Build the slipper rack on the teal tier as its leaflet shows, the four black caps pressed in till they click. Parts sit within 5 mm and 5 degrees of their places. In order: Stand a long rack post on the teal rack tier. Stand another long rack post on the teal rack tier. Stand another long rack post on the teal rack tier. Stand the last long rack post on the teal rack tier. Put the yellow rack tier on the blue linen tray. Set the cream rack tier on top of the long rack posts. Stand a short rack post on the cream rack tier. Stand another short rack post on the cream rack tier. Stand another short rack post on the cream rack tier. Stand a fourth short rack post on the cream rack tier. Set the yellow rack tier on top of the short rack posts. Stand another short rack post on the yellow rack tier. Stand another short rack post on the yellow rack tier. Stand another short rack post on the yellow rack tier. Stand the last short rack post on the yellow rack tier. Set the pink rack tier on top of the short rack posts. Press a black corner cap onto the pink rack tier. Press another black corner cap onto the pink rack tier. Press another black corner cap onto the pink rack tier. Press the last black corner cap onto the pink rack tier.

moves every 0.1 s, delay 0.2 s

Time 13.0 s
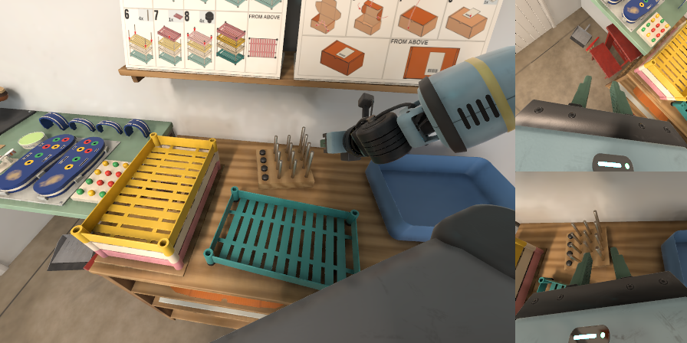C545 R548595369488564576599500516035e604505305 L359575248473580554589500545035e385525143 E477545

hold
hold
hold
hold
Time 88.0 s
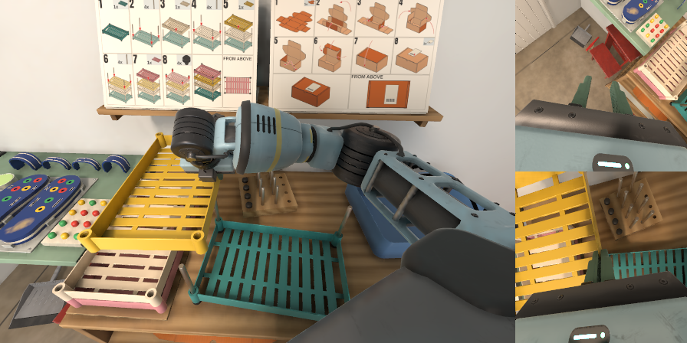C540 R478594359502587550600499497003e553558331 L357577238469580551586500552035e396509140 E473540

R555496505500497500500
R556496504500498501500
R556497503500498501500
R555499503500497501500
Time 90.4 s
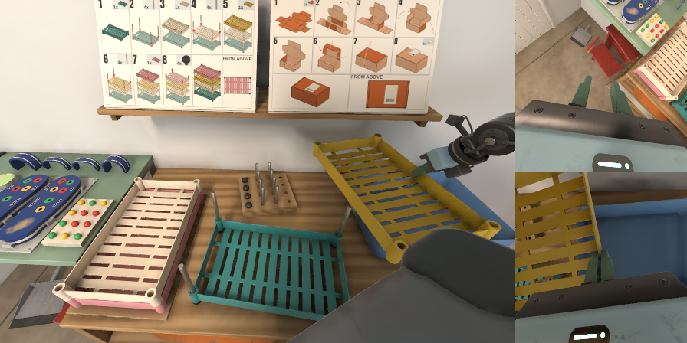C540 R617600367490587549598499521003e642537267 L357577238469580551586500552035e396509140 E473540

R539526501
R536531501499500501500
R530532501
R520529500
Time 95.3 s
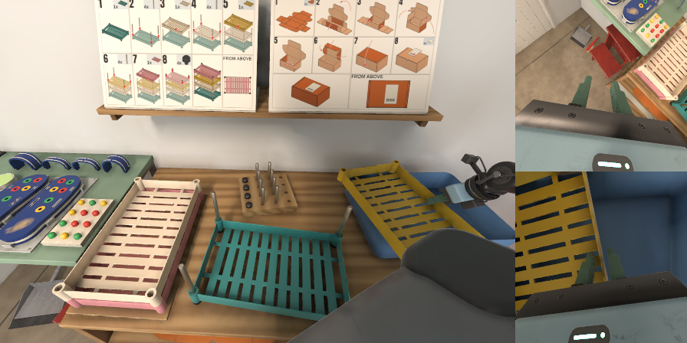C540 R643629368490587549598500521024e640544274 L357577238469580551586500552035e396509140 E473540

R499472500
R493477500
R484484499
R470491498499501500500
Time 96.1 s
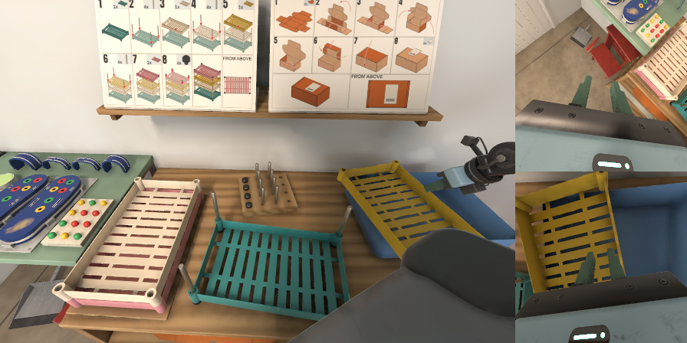C540 R631614367490587548598500520024e641538269 L357577238469580551585500552035e396509140 E473540

R445502496500502500500
R445503496500502500500
R446503495
R445502495500502500500
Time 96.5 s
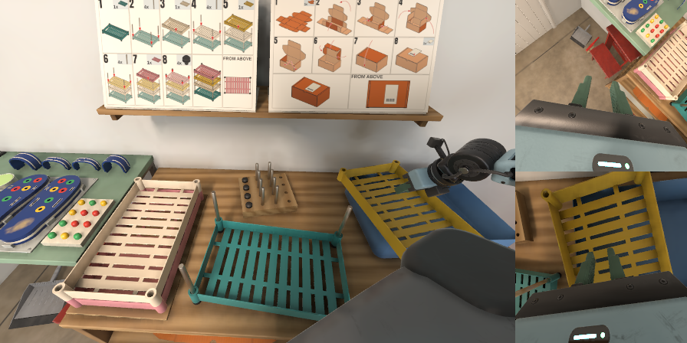C540 R607615365492587548598499518024e640539273 L357577238469580551585500552035e396509140 E473540

R445502495500503500500
R446503495
R448502495500502501500
R451502495
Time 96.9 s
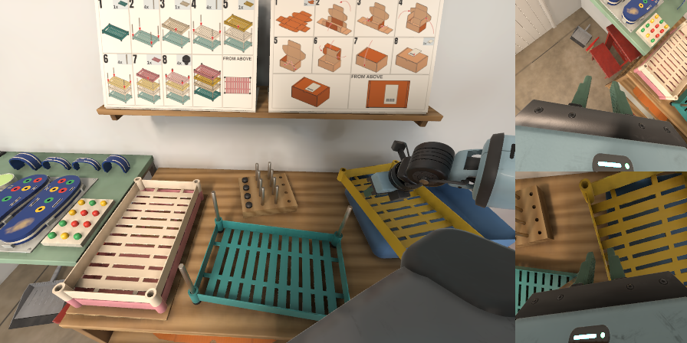C540 R583616363494587548599499514024e637544283 L357577238469580551585500552035e396509140 E473540

R453502495500502500500
R455503495
R455503496499502500500
R453502496500502500500e469516532
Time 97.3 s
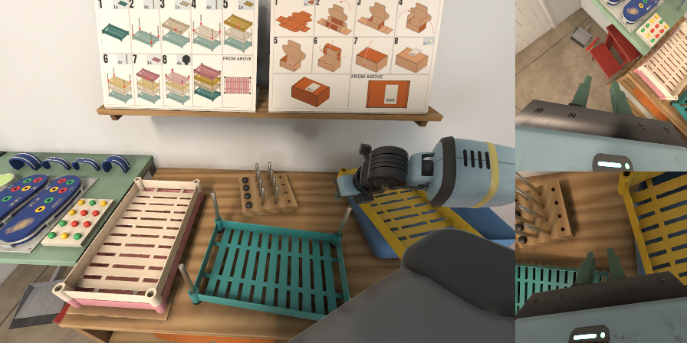C540 R561617361495587548599499512024e629552296 L357577238469580551585500552035e396509140 E473540

R449502495500502500500e463516534
R446502495500502500500e458518533
R445504494500502500500e453519531
R445502495501502500500
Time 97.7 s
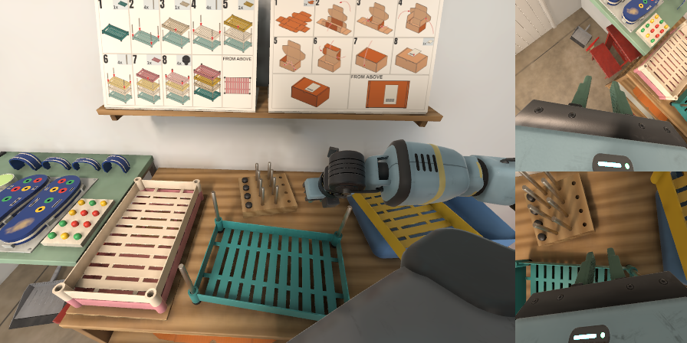C540 R541617359496587548600499509024e616559310 L357577238469580551585500552035e396509140 E473540

R446503494500502500500
R445502495500502500500
R445502495500502500500
R445502494500502500500e444508512
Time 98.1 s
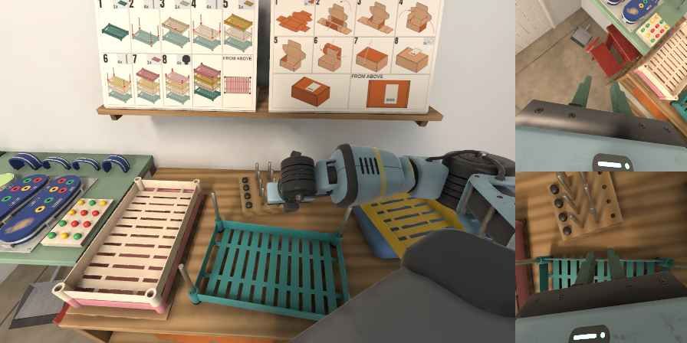C540 R517619356498588548600499506024e595567322 L357577238469580551585500552035e396508140 E473540

R446502494501502500500e444506508
R446503494501502500500e444505504
R448503494500502500500
R449501495500502500500
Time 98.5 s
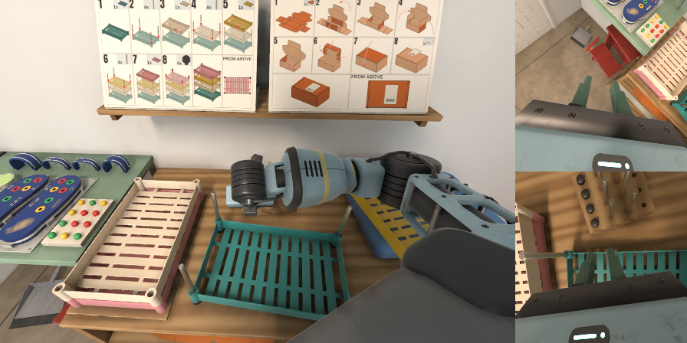C540 R493620354500587548600499502024e570572328 L357577238469580551585500552035e396509140 E473540

R452502495501502500500
R451503495501502501500
R449503495500502501500
R449504495500502500500
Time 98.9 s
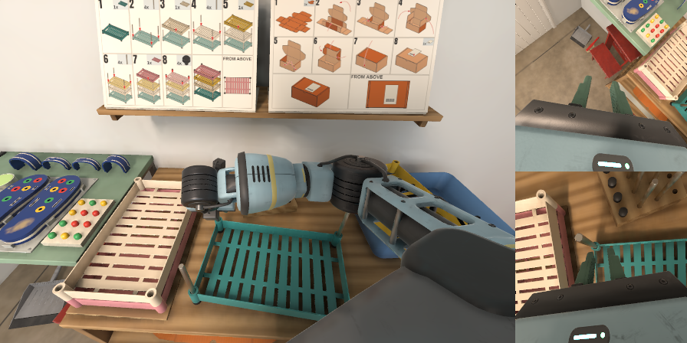C540 R471621352502587549600499499024e547573327 L357577238469580551585500552035e396509140 E473540

R450506495501502500500
R461509496501502501500
R475510498
R489508500
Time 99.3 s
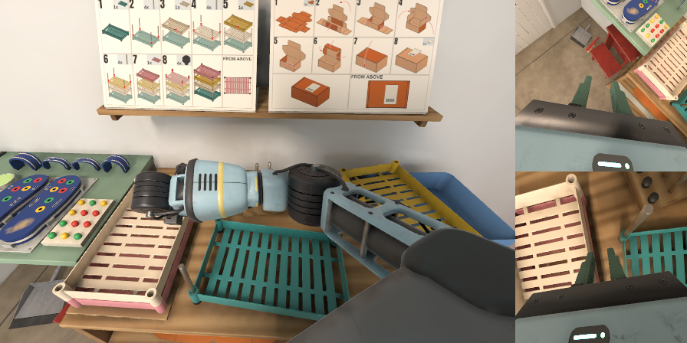C540 R449623350504587549600499495024e524573319 L357577238469580551585500552035e396509140 E473540

R497503500
hold
hold
hold
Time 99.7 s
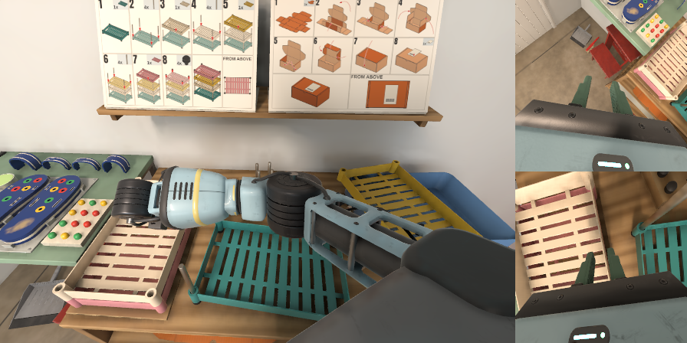C540 R442626349503587549600499494024e517573315 L357577238469580551586500552035e396509140 E473540

hold
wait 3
R501508501
R501515501501500500500
R501521501
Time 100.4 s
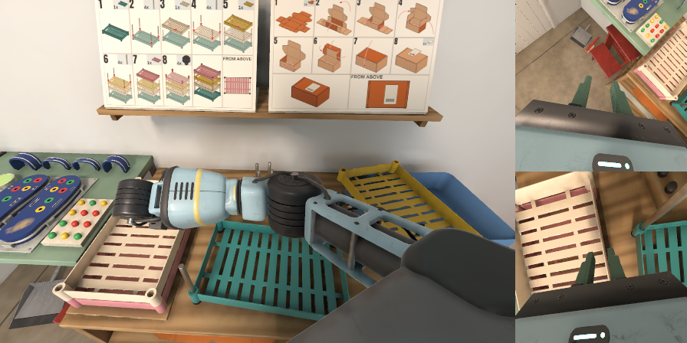C540 R442626350503587549600500494024e517573315 L357577238469580551586500552035e396509140 E473540

R500522501501501500500
R500521500
R499516500
R500509500
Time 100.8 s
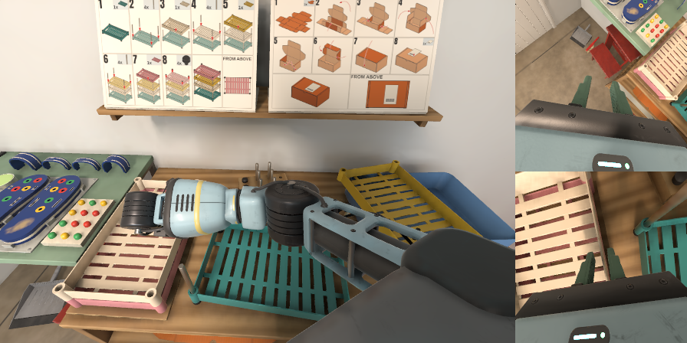C540 R443635350504587550600499493024e517577313 L357577238469580551586500552035e396509140 E473540

R500503500
hold
R500500500500500500476
hold
hold
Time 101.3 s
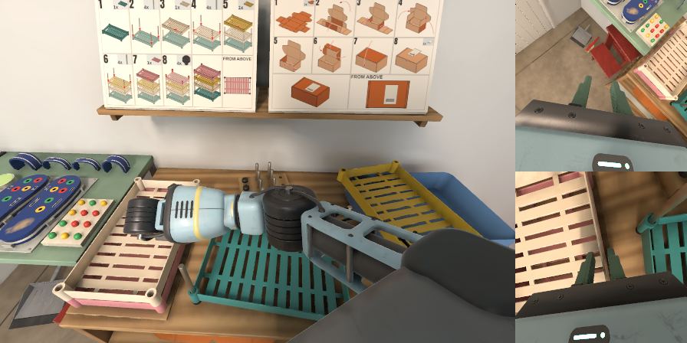C540 R443639350504586550600499493024e516579312 L357577238469580551586500552035e396509140 E473540

hold
hold
hold
hold
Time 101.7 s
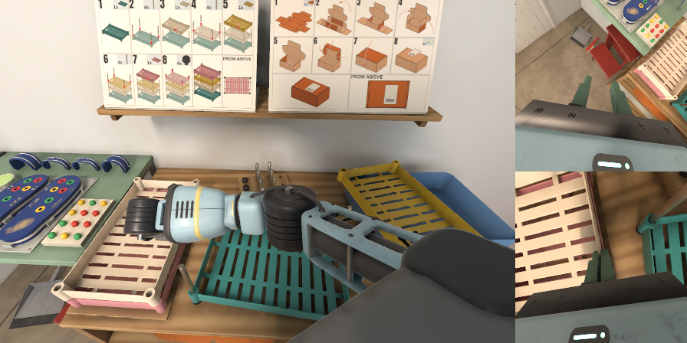C540 R442639350503586550600500494003e516579312 L357577238469580551586500552035e396509140 E473540

hold
R501496500
R501491500
R500486500
R498481501500499501500
R498474507500496502500
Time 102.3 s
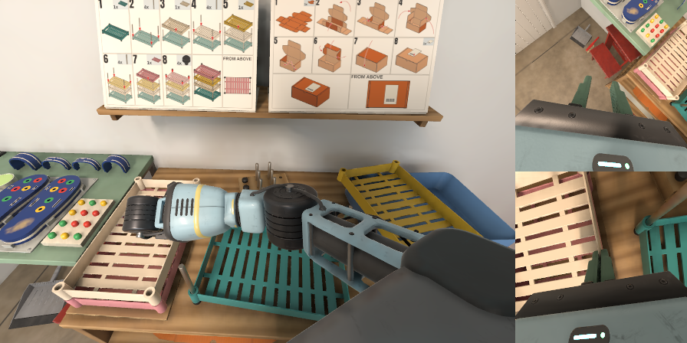C540 R443636350505586550600498493003e516578312 L357577238469580551586500552035e396509140 E473540

R498468515500492502500
R500466522500488502500
R502467527500485501500
R505470525500485501500
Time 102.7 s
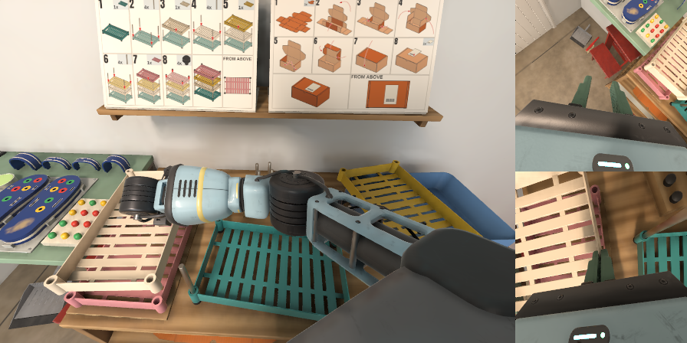C540 R442625354500587550600499502003e518573316 L357577238469580551586500552035e396509140 E473540

R508472521500485502500
R513473517500486501500
R518473514500486501500
R522474510500485501500
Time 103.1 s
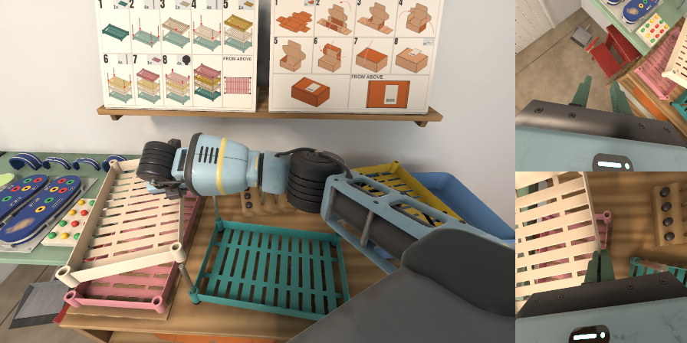C540 R445612364487587548597499526003e527566323 L357577238469580551586500552035e396509140 E473540

R526477506499485501500
R528480502499486501500
R530484499499486501500
R532488497500485501500
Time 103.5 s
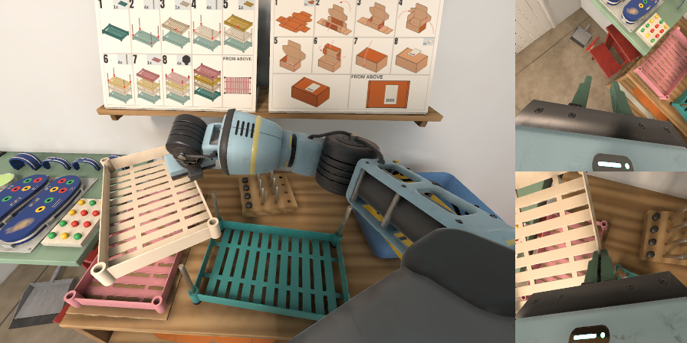C540 R455602368477587544588499548003e542562329 L357577238469580551586500552035e396509140 E473540

R533491495499485501500
R535494493499485501500
R538496491499484500500
R540498489499483500500
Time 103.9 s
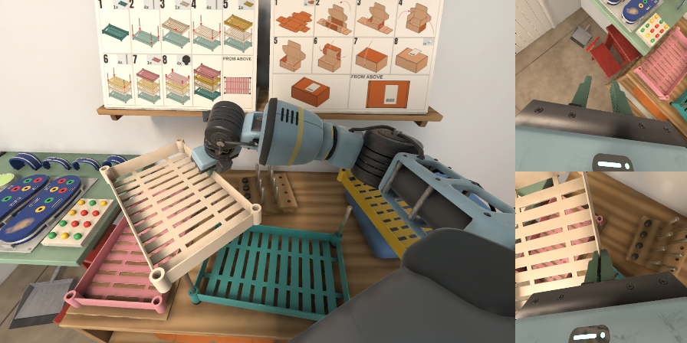C540 R469597366467586538574500567003e560560331 L357577238469580551586500552035e396509140 E473540

R540499488499483501500
R540501488499483501500
R540500488499483500500
R541501487498482500500
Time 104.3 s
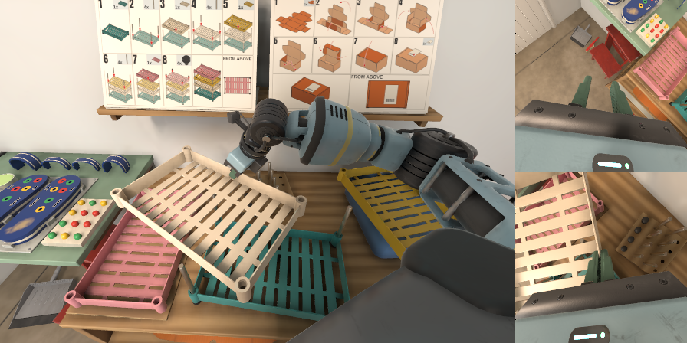C540 R486596362458586528554499584003e581560329 L357577238469580551586500552035e396509140 E473540

R540501487498483501500
R538503488498484501500
R535505490499486500500
R525507493499490500500
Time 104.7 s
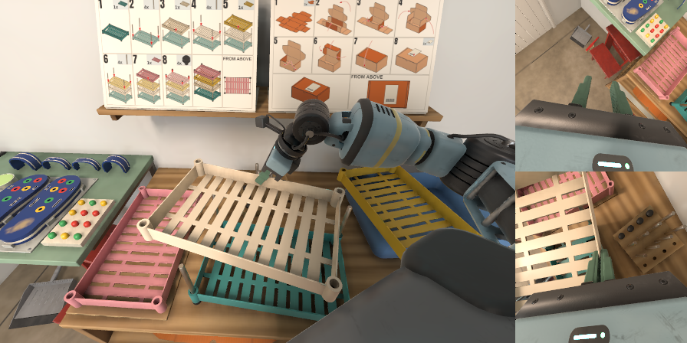C540 R504597356452586515529499596003e600559322 L357577238469580551586500552035e396509140 E473540

R516509495499494500500
R507507497
R502502499498500500500
hold
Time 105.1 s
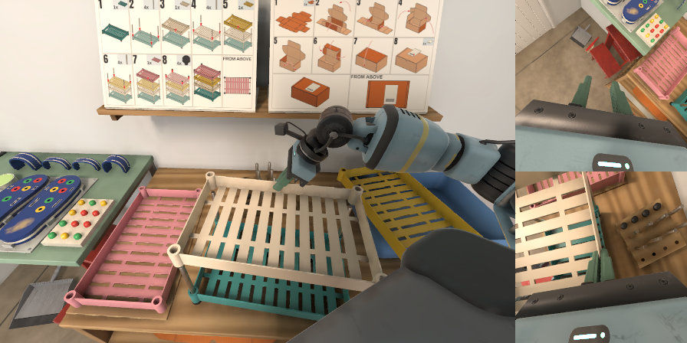C540 R514600353450586509515499599003e610559315 L357577238469580551586500552035e396509140 E473540

R500499500498500500500
hold
hold
hold
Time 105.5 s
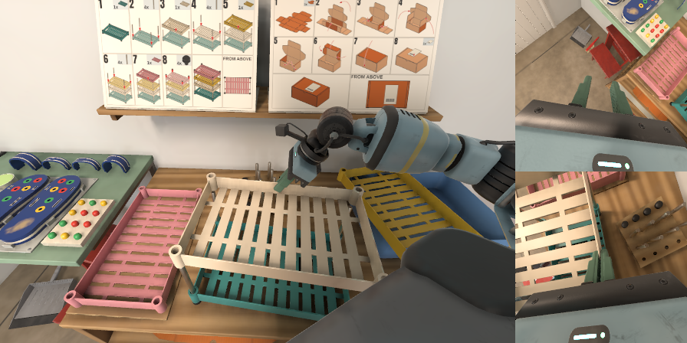C540 R514600353451587508516500599003e610559315 L357577238469580551586500552035e396509140 E473540

hold
hold
hold
R499499499
hold
R500499499
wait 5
R500500500
R500502500e500497501
R499504500
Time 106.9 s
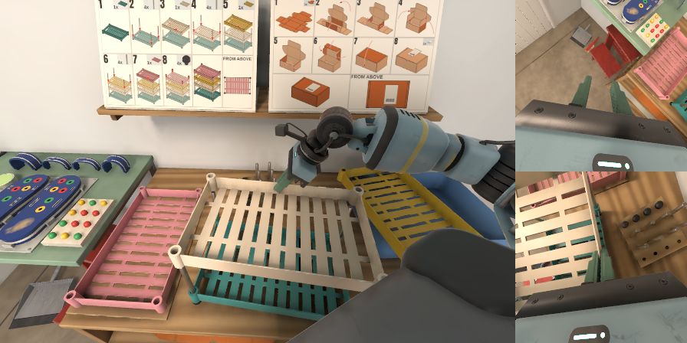C540 R513600353451587508516500599003e610559315 L357577238469580551586500552035e396509140 E473540

R499504500
R499503500
R499504500499499501500
R499504500
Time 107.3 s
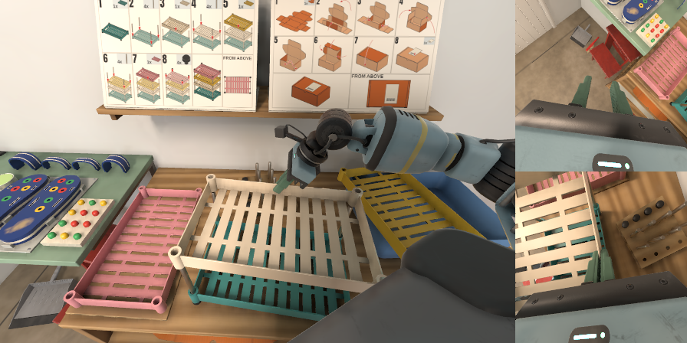C540 R513601353450587508516500599003e610558315 L357577238469580551586500552035e396508140 E473540

R500505500
R500504499
R500504499
R500504499
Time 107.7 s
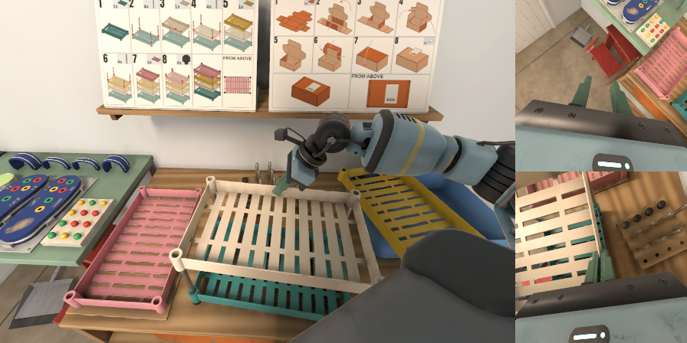C540 R513603353450586507515500599003e610559315 L357577238469580551586500552035e396508140 E473540

R501505500
R501504500
R500504500
R500505499
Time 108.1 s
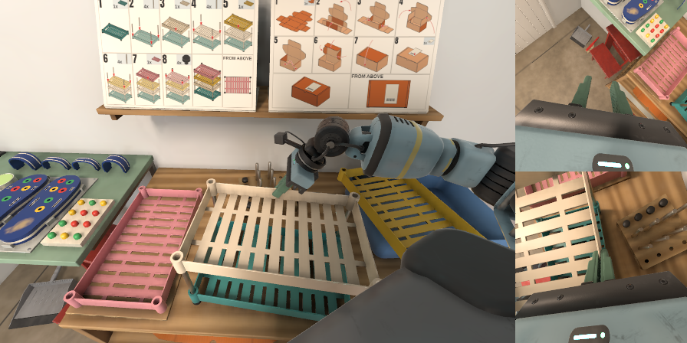C540 R513606353450586507515500599003e610560315 L357577238469580551586500552035e396508140 E473540

R500505499
R501504499
R500504499
R500504500
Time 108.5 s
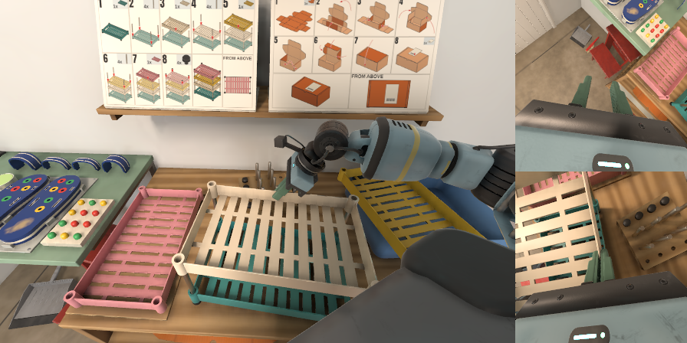C540 R513608353450586508515500599003e610560315 L357577238469580551586500552035e396508140 E473540

R500504500
R500503499
R500499500
R500499500
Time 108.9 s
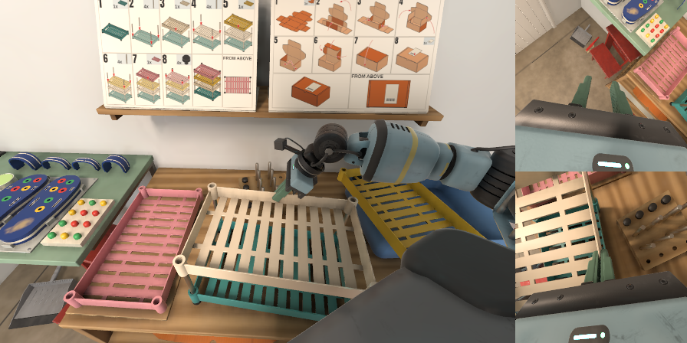C540 R513610353450586508515500599003e610561315 L357577238469580551586500552035e396508140 E473540

hold
hold
hold
hold
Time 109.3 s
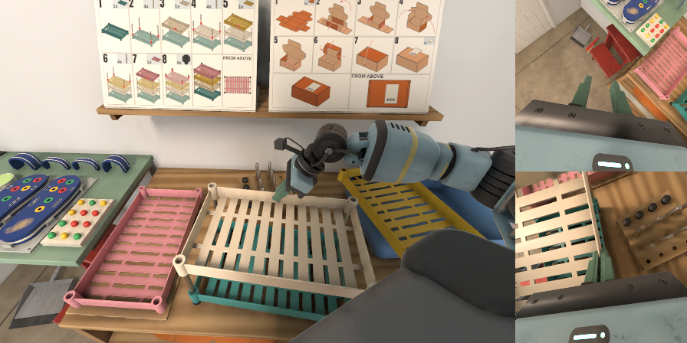C540 R513610353450586507515500599003e610561315 L357577238469580551586500552035e396508140 E473540

R500500499500500500521
hold
hold
hold
hold
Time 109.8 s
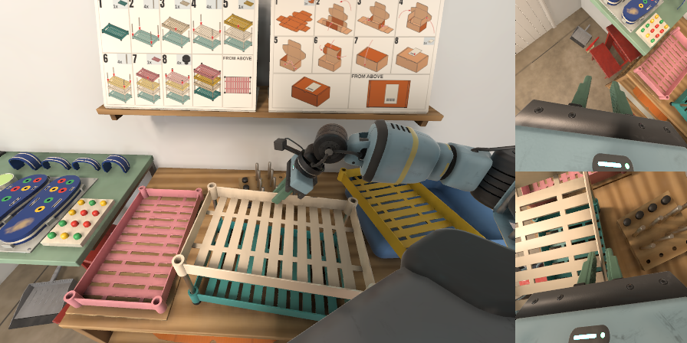C540 R513610353450586508515500599023e610561315 L357577238469580551586500552035e396508140 E473540

R500492500
R500482500
R500475500
R500474500500500500504
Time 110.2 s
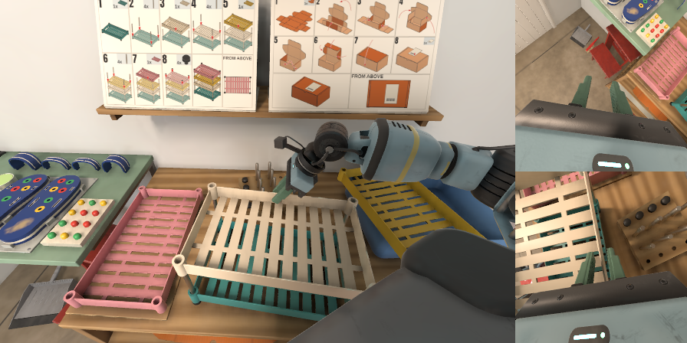C540 R513607353450586508515500599024e610561315 L357577238469580551586500552035e396508140 E473540

R501478502
R502484505500500501500
R504496512500500504500
R507508519501499506500
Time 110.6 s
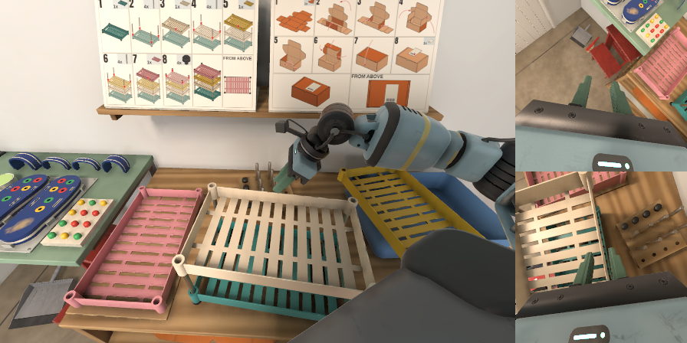C540 R513597354450586508515500599028e610558315 L357577238469580551586500552035e396508140 E473540

R510518524501499507500
R512524527501499508500
R513529527501499508500
R513532526501498508500
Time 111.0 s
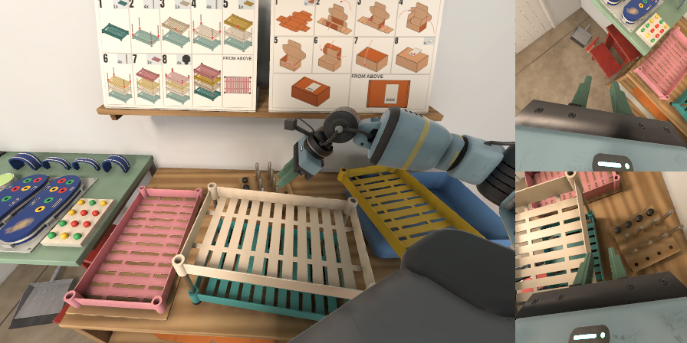C540 R516600361443582508514500599028e612559314 L357577238469580551586500552035e396508140 E473540

R512533524501497507500
R511533523501496506500
R511528523501494504500
R511521522500493501500
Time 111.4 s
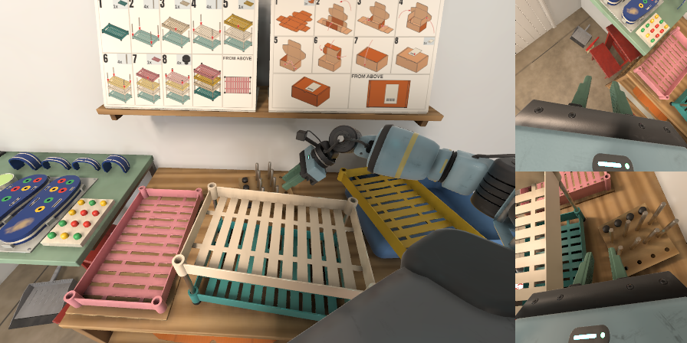C540 R522615373433574506510500600028e611565313 L357577238469580551586500552035e396508140 E473540

R506513517500494499500
R500509511500496499500
R498505505
hold
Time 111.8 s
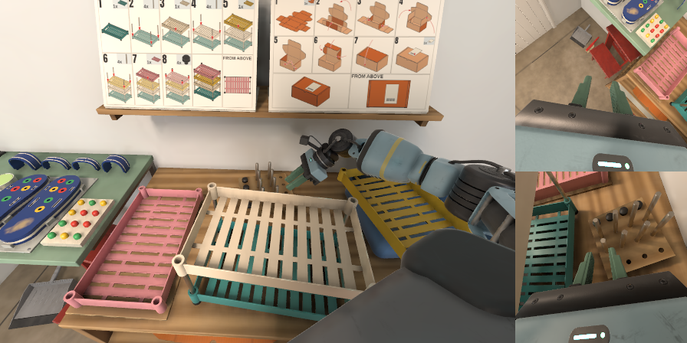C540 R526623381432573500501501600028e604571316 L357577238469580551585500552035e396508140 E473540

R501500501
hold
R500500500
R494504501501500500500
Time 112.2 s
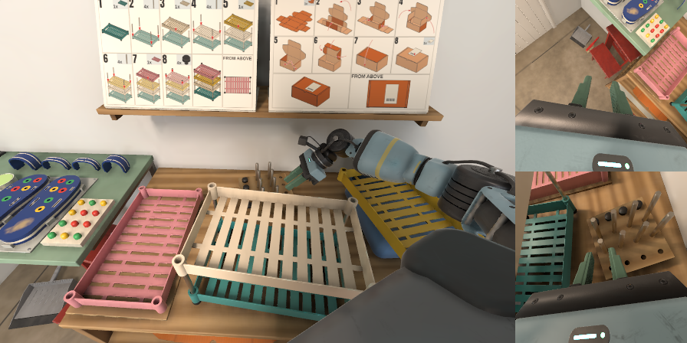C540 R525624382432573500500501600028e602572317 L357577238469580551585500552035e396508140 E473540

R487509502
R482515501
R481518500
R483518501
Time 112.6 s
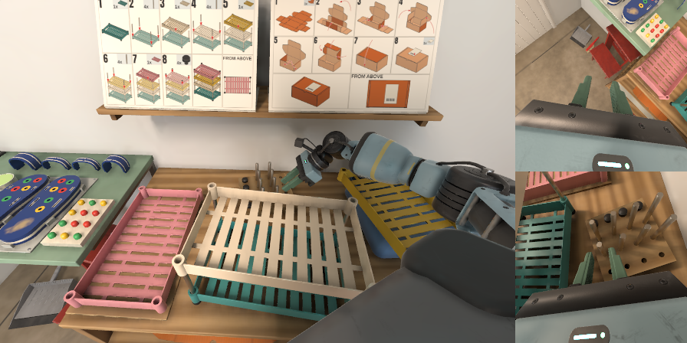C540 R522627383432573500500500600028e600573318 L357577238469580551585500552035e396508140 E473540

R486515501
R492510500
hold
hold
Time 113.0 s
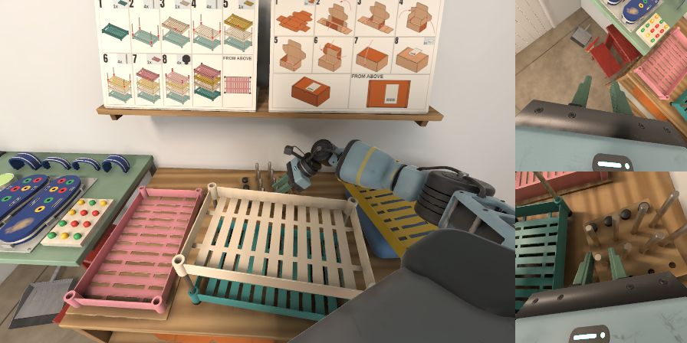C540 R515634383432573500500500600028e594577319 L357577238469580551586500552035e396508140 E473540

R500500500500500500472
hold
hold
hold
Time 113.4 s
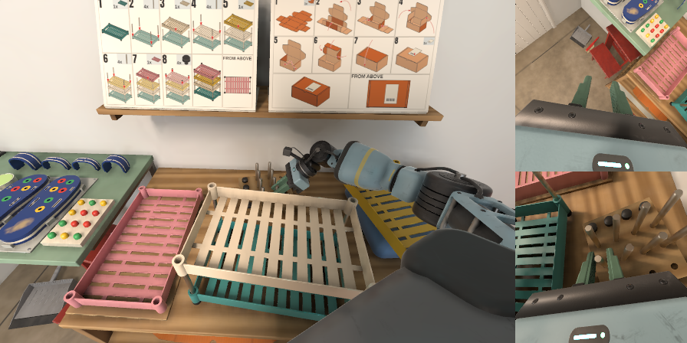C540 R515634383432573500500500600013e593577320 L357577238469580551586500552035e396508140 E473540

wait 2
R500493500e503493502
R499484500
R500475500
R499471498
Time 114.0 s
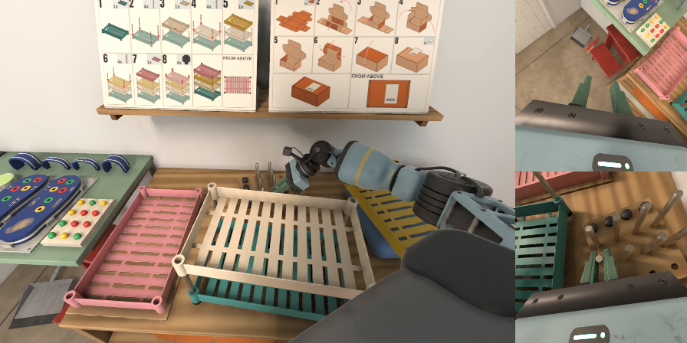C540 R515633383432573500500500600011e593576320 L357577238469580551586500552035e396508140 E473540

R496471494500502502500
R491474488500505503500
R488474484500508505500
R485471482500508506500
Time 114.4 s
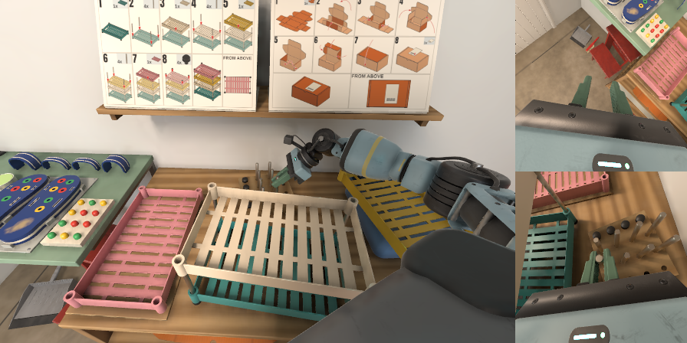C540 R514622382431573501501500600011e597571320 L357576238469580551586500552035e396508140 E473540

R484468483501507505500
R484465485501507503500
R484463487500505501500
R484461489499503500500
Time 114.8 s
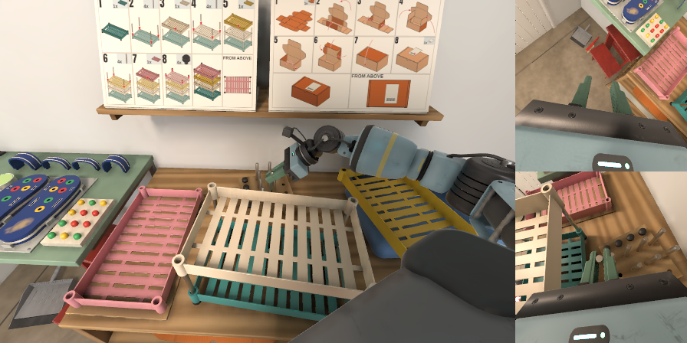C540 R508609375427567510513499599011e605567317 L357576238469580551586500552035e396508140 E473540

R483461489499502499500
R482462487500501498500
R481465485500501498500
R481470482500500498500e489486508
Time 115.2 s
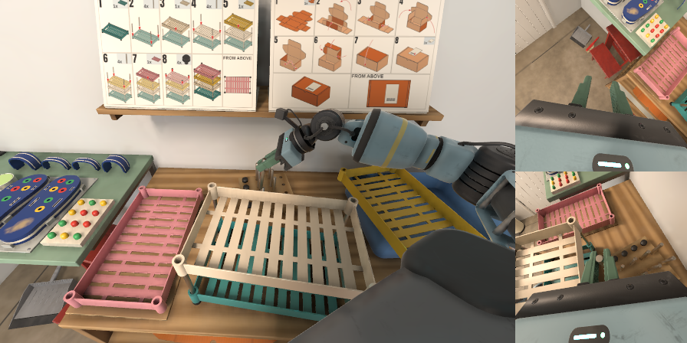C540 R501593369427567514519500598011e605561318 L357576238469580551585500552035e396508140 E473540

R479476477499499497500
R478481472
R476489466499499498500
R475493461500499498500
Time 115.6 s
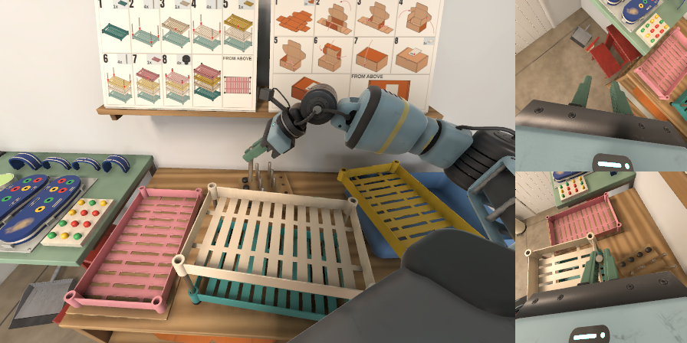C540 R492580362430570514519500598011e600556322 L357577238469580551585500552035e396508140 E473540

R474497458500499498500
R474500456500499498500
R475502457e478497508
R477503461499499499500
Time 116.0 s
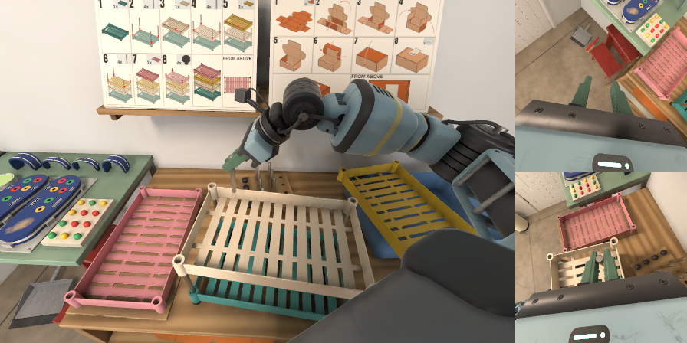C540 R481576345432572513518499598011e593555325 L357577238469580551585500552035e396508140 E473540

R482502469
R488502479
R494501490
hold
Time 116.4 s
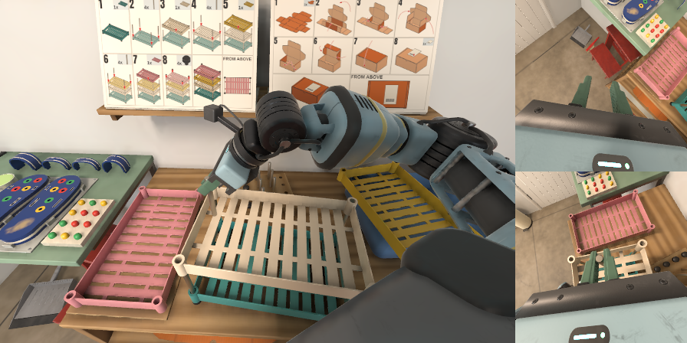C540 R472578329433573511517500599011e584554329 L357577238469580551585500552035e396509140 E473540

R501500500
hold
hold
hold
